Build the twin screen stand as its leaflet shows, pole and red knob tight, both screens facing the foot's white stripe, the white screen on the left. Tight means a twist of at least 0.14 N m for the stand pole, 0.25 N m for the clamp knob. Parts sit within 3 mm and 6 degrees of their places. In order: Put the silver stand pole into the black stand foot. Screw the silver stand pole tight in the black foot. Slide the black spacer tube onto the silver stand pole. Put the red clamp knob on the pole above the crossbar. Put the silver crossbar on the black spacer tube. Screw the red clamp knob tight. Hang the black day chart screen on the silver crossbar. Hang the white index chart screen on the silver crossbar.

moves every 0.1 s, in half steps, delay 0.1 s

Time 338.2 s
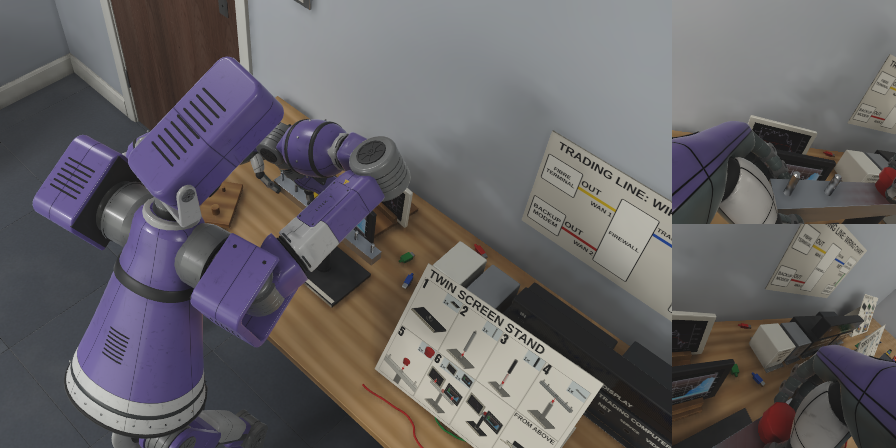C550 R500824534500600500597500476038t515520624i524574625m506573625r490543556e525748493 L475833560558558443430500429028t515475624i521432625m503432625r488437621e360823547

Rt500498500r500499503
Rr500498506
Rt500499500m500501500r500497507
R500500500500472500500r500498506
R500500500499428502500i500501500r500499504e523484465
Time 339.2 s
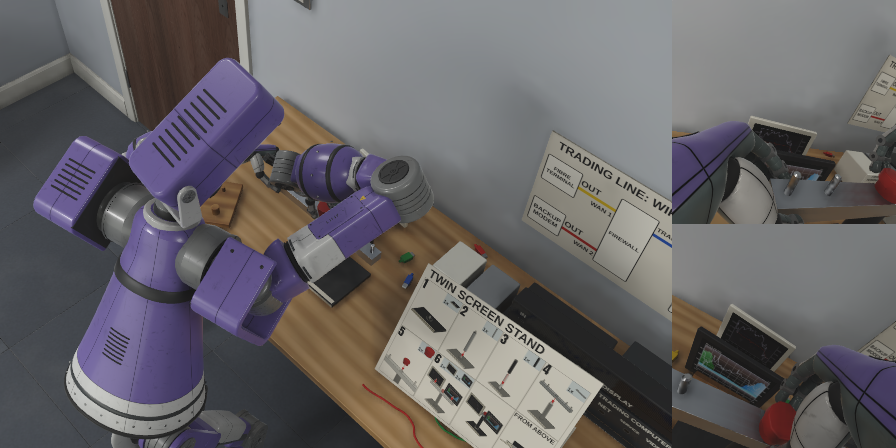C550 R500824534500600499569501572043t515518624i524576625m506576625r490540565e537746472 L475833560558558443430500429028t515475624i521432625m504432625r488437621e360823547

R501498498502382501500e544518386
R501500498502392501500
R502498501502408501500
R502500501499420502500e503492464
R502498501500426503500m501500500
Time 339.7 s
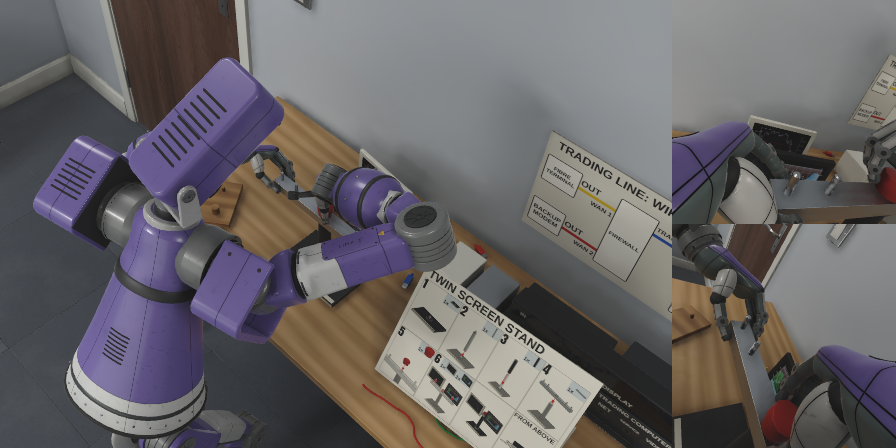C550 R500824533501600499486501599043t515518624i524576625m506576625r490540566e543747452 L475833560558558442430500429028t515475624i521432625m504432625r488437621e360823547

R503498503502432501500e503506490 Lt501490498
R503498503502436501500e513540493
R503502503500436500500e520566498
R502502501500426500500e517580511 Le500502500
R500500500500412500500e511584527
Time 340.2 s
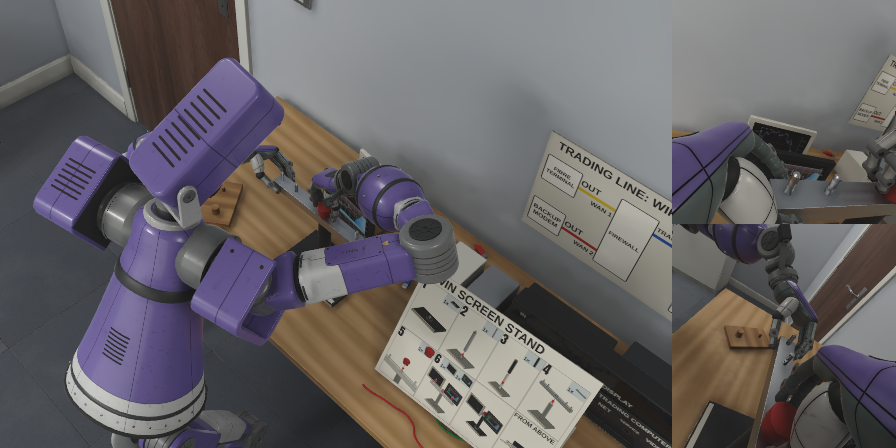C550 R501824534501600500433501574043t515518624i524576625m507576625r490540566e546758452 L475833560558558442430500429028t515475624i521432625m504432625r488437621e360823547

R500500500499402502500
R502502501499394502500
R500500503500386500500
R499500502500380500500e468514600
R499500502500382500500t500505500i500495500m500496500
